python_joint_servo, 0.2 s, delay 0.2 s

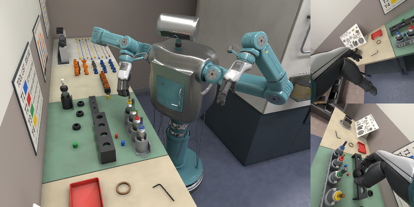R joints 126 30 -89 115 82 -76 64, 470 -31 1080, 0 0 -100, 90 43 0, 34, tips 15 23 124, 24 71 125, 6 72 125. L joints 33 90 37 120 102 -109 32, 339 411 1180, 0 0 -100, -100 0 0, 96, tips 15 12 123, 21 -106 124, 4 -106 125. Torso joints 235. Base. Camera 1115 686 1604, -66 -54 -52, -65 76 4
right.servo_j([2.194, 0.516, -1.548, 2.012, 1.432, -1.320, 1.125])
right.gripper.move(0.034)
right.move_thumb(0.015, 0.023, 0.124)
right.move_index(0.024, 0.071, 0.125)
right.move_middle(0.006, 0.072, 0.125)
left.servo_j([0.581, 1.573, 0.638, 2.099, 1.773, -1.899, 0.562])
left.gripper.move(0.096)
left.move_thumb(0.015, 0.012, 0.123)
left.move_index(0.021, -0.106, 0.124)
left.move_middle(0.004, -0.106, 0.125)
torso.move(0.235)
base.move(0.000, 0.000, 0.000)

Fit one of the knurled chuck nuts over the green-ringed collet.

right.servo_j([2.171, 0.448, -1.518, 2.006, 1.449, -1.275, 1.059])
right.gripper.move(0.019)
right.move_thumb(0.016, 0.041, 0.119)
right.move_index(0.023, 0.061, 0.123)
right.move_middle(0.006, 0.063, 0.122)
left.servo_j([0.582, 1.575, 0.639, 2.098, 1.774, -1.898, 0.562])
